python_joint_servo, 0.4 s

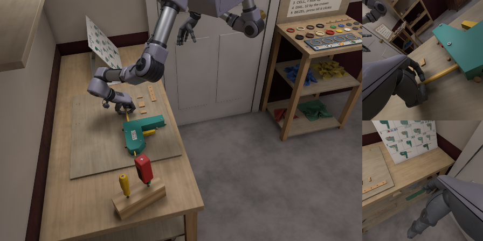R joints -29 1 136 -157 91 -165, 222 -64 1049, -37 43 -82, 92 6 -39, 96, tips 15 -12 123, 26 105 124, 5 106 125, -16 106 122, -40 102 103. L joints -18 46 87 81 -88 -127, 212 461 885, 5 -4 -100, 46 89 -1, 0, tips 15 -35 108, 22 -54 109, 5 -45 63, -12 -43 55, -28 -40 51. Torso joints 730. Base. Camera -706 1142 1846, 47 -57 -68, -79 -61 -4
right.servo_j([-0.503, 0.023, 2.380, -2.733, 1.585, -2.882])
right.gripper.move(0.096)
right.move_thumb(0.015, -0.012, 0.123)
right.move_index(0.026, 0.105, 0.124)
right.move_middle(0.005, 0.106, 0.125)
right.move_ring(-0.016, 0.106, 0.122)
right.move_little(-0.040, 0.102, 0.103)
left.servo_j([-0.315, 0.804, 1.526, 1.406, -1.544, -2.219])
left.gripper.move(0.000)
left.move_thumb(0.015, -0.035, 0.108)
left.move_index(0.022, -0.054, 0.109)
left.move_middle(0.005, -0.045, 0.063)
left.move_ring(-0.012, -0.043, 0.055)
left.move_little(-0.028, -0.040, 0.051)
torso.move(0.730)
base.move(0.000, 0.000, 0.000)

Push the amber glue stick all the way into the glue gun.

left.servo_j([-0.336, 0.821, 1.526, 1.423, -1.528, -2.232])
left.move_thumb(0.017, -0.040, 0.106)
left.move_index(0.022, -0.049, 0.107)
left.move_ring(-0.012, -0.042, 0.056)
left.move_little(-0.027, -0.040, 0.051)
